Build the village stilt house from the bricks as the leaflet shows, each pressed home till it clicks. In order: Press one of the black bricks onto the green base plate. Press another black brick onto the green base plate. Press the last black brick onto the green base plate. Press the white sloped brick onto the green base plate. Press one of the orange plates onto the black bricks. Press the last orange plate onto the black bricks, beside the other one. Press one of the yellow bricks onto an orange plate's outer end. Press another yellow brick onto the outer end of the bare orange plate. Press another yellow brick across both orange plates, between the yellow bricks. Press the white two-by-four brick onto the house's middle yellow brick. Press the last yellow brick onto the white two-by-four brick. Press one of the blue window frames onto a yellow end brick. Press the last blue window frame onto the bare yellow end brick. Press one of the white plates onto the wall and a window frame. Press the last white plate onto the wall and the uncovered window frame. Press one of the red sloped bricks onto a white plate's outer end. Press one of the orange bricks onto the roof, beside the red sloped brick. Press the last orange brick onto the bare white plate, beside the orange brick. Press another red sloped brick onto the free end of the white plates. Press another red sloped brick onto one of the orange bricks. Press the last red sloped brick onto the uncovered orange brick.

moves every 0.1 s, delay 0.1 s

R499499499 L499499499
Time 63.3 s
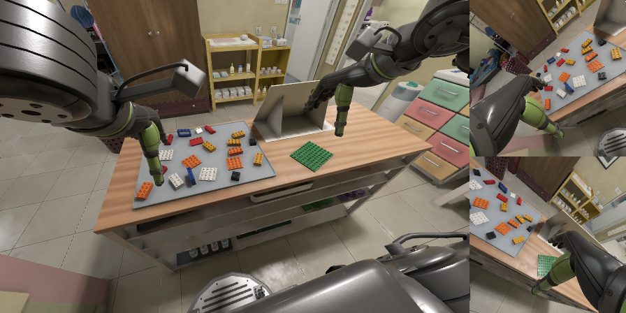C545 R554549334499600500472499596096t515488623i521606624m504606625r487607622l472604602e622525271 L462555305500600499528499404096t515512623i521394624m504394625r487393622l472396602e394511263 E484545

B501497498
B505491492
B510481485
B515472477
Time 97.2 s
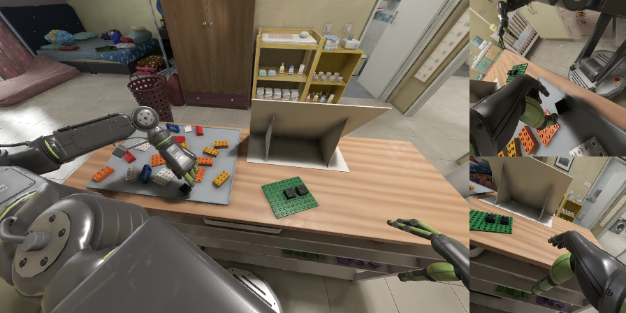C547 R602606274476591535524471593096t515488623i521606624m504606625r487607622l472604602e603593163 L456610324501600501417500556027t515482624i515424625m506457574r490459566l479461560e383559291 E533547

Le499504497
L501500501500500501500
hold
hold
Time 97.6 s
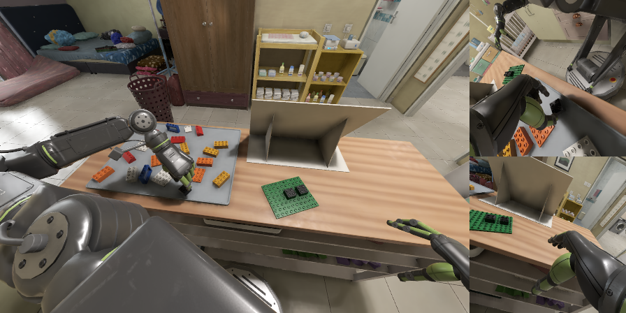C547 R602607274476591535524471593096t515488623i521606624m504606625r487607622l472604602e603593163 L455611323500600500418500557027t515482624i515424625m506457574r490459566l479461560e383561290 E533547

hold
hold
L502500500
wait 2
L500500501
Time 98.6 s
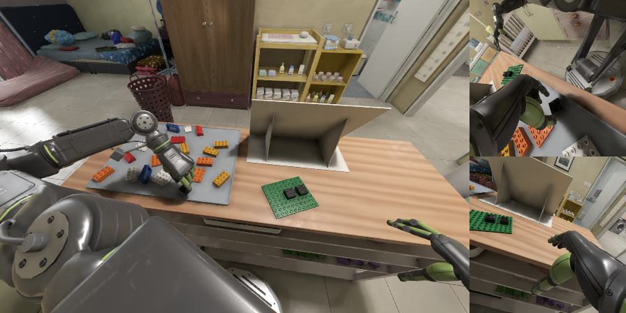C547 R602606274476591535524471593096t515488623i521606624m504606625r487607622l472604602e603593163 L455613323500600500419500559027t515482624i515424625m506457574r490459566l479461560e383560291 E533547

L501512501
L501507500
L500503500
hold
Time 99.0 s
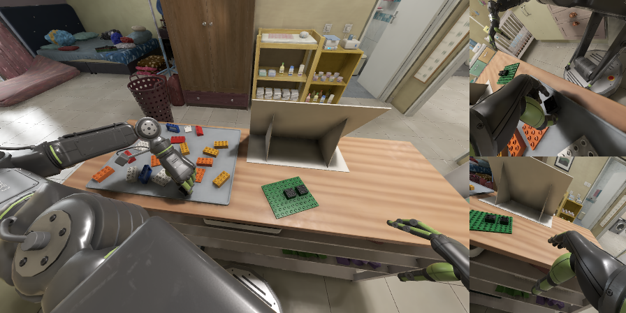C547 R602607274476591535524471593096t515488623i521606624m504606625r487607622l472604602e603593163 L455618323500600500419500559027t515482624i515424625m506457574r490459566l479461560e383559291 E533547

hold
L501499500
Lt500495500i500505500
Lt500489500i500512500
L500500501t500489500
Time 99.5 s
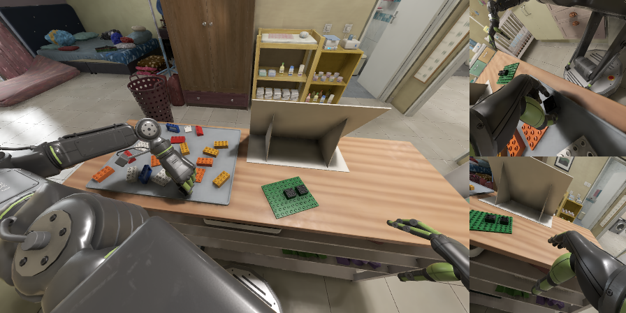C547 R602607274476591535524471593096t515488623i521606624m504606625r487607622l472604602e603593163 L455618323500600500419500559019t515477624i515429625m506457574r490459566l479461560e383559291 E533547

L500501501t500494500
Lt501492498i501510497m500500499r500500499l500500499
Lt502481494i503521493m500500497r500500497l500500497
L500499500t503472489i505529488l501500497
L500496500m500500497r500500497
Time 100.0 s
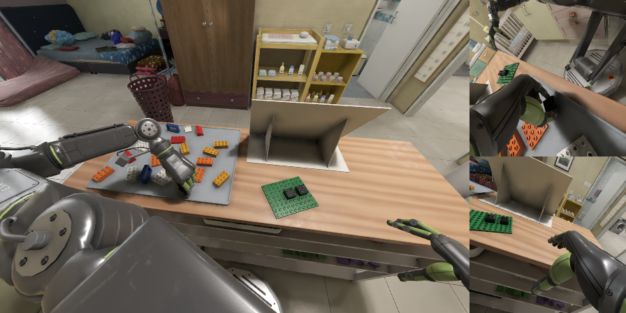C547 R602607274476591535524471593096t515488623i521606624m504606625r487607622l472604602e603593163 L455618323500600500419500559014t515474624i516433625m507456572r490459564l479461558e383559291 E533547

L501491500t503471489i501530487m500500497r500500497l501499497
L506484500500501500500t507472490i493529487m500500497
L513480499500503500500t512473491i494530487m500500497r500500497l500500498
L527482498500506500500t513472490i500530488m500500497r500499497l500500498
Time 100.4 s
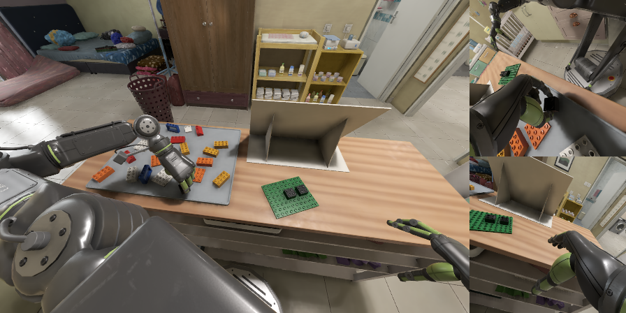C547 R602606274476591535524471593096t515488623i521606624m504606625r487607622l472604602e603593163 L456614323500600500420500560012t510472623i519433625m507456568r490459560l479460555e384559293 E533547

L542487496499509500500
L553492496500512500500t505470488i503529488m500500497r500499498l500499498
L559495495500513500500
L561497494500514500500t502470489m500499498r499499498e551471557
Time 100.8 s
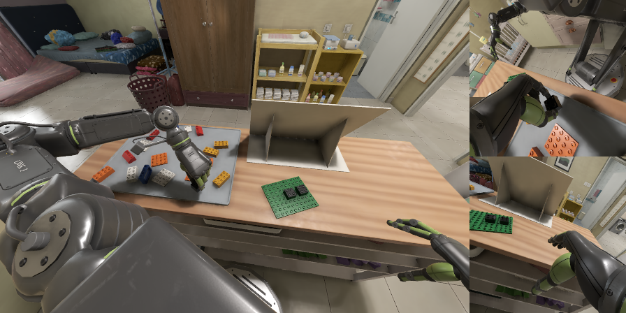C547 R602606274476591535524471593096t515488623i521606624m504606625r487607622l472604602e603593163 L475609321500600500430500571013t519474624i520434625m507456565r490458557l479460552e397550314 E533547

L561498494500514500500e560474553
L561499495500514499500m500499499r499499499l500499499e564478545
L561501494500514499500
L561503495500513499500
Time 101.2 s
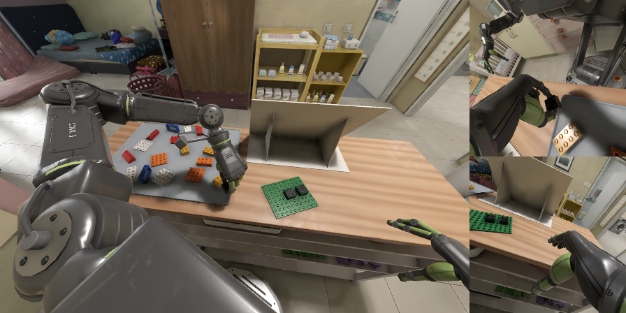C547 R602607274476591534524471593096t515488623i521606624m504606625r487607622l472604602e602593163 L501608318499600500446500584014t517473624i521434626m507455563r490458556l478459551e424540335 E533547

L560504495500513499500
L555505495500513499500e566500514
L549507495500511499500t505470488i499530487
L539509496501509499500
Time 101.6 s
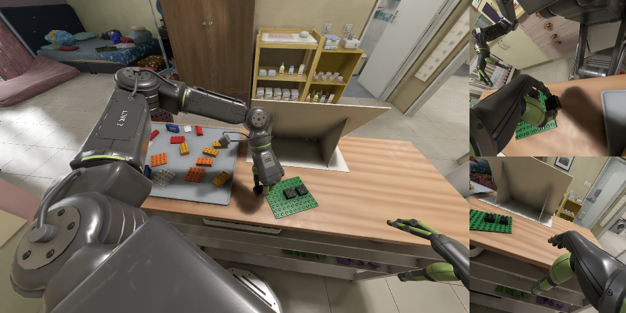C547 R602607274476591534524471593096t515488623i521606624m504606625r487607622l472604602e602593163 L526611316499600499464500593014t517473624i521434626m507455563r489457556l478458551e453540342 E533547

L527510497501507499500
L514509499
L503508500
L499505500
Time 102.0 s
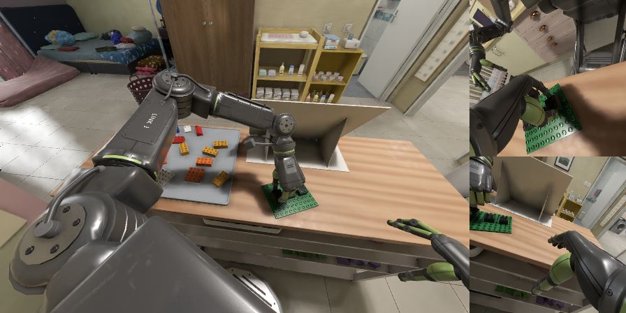C547 R602607274476591534524471593096t515488623i521606624m504606625r487607622l472604602e602593163 L537615315500600500472500596014t518473624i520433626m507455563r489457556l478458551e463544342 E533547

hold
hold
hold
hold
L498499500t505470489
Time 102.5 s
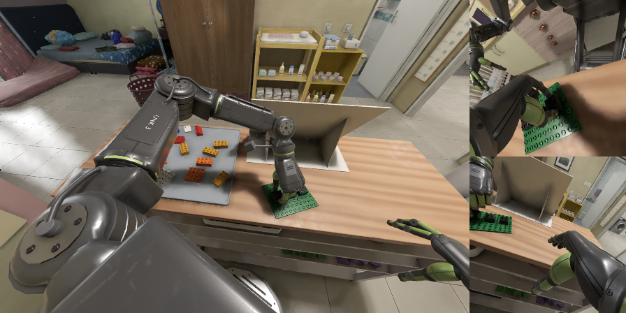C547 R602607274476591534524471593096t515488623i521606624m504606625r487607622l472604602e602593163 L537616315500600500471500596014t518473624i520433626m507455563r489457556l478458551e463544342 E533547

L497498500
L497498500
hold
hold
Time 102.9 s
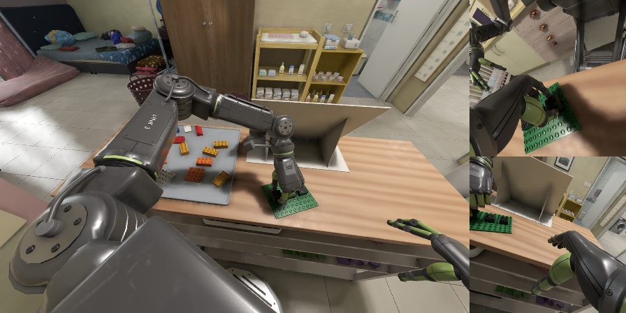C547 R602607274476591535524471593096t515488623i521606624m504606625r487607622l472604602e602593163 L536616315500600500471500596014t520474624i520434626m507455563r489457556l478458551e462544342 E533547

L500502500500501497500
L500504500501501495500e496500500
L499505500501500496500
L499504500
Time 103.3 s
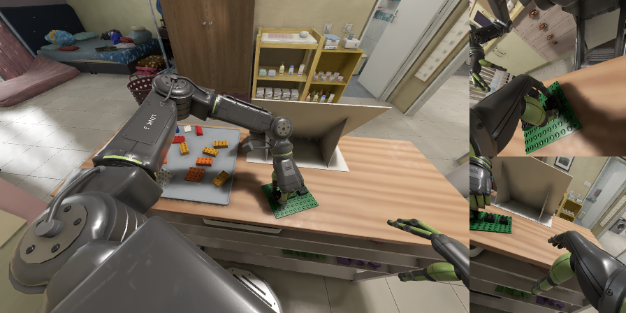C547 R602606274476591535524471593096t515488623i521606624m504606625r487607622l472604602e602593163 L537617316505600501472500596014t520474624i520434626m507455563r489457556l478458551e461544342 E533547

L499502500
hold
hold
L499504500
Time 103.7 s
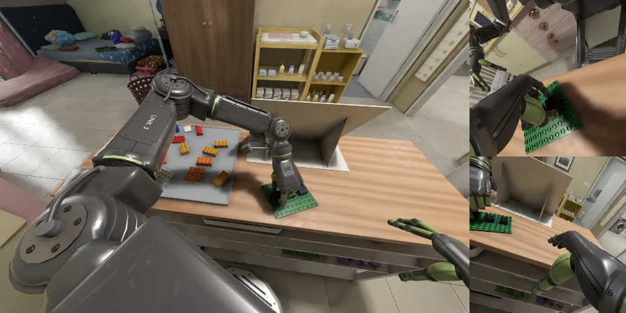C547 R602606274476591535524471593096t515488623i521606624m504606625r487607622l472604602e602593163 L537618316505600501472500596014t520474624i520434626m507455563r489457556l478458551e461544342 E533547

L498507500
L498508500
L498509501
L498508501500500501500
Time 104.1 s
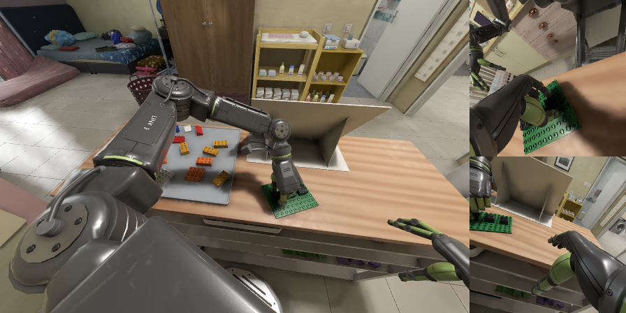C547 R602606274476591535524471593096t515488623i521606624m504606625r487607622l472604602e603593163 L537619316506600501472500596014t520473624i520434625m507455563r489457556l478458551e461545343 E533547

hold
hold
L498503500500500500500t502477493i499525491
L499499500t501492498i499508498
L499498500t500501500i501499500
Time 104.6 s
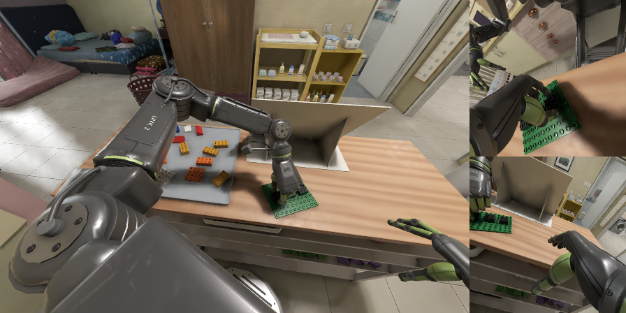C547 R602606274476591535524471593096t515488623i521606624m504606625r487607622l472604602e602593163 L537619316505600501472500596014t519474624i519434625m507455563r489457556l478458551e461545343 E533547

L499497500t501503500i502497500
L499492500t501504500i501496500
L498486500t498508500i499492500m500501505r500500503l500501501
L489482503500497500500t497506500i498494500m500502507r500501504l501502505
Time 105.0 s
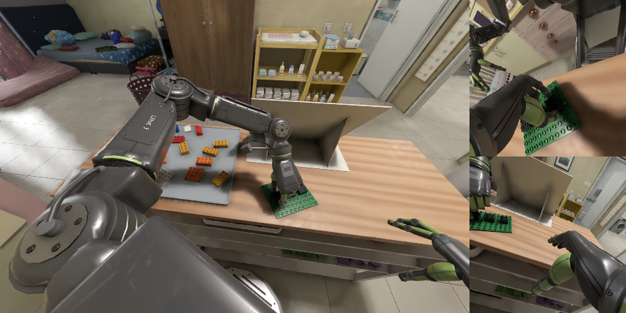C547 R602606274476591534524471593096t515488623i521606624m504606625r487607622l472604602e602593163 L537616316505600501472500596020t520478624i519429626m507455563r489457556l478459551e460544342 E533547

L478480508500494500500t496503500i497497500m500502507r500502507l500501504e473487499
L464484515500489500500i497500500m500500506r500501504l500501503e457489497
L452488521500484500500r500499503l500500502e441493492
L444492527499477501500m500499503r500500502e432498485
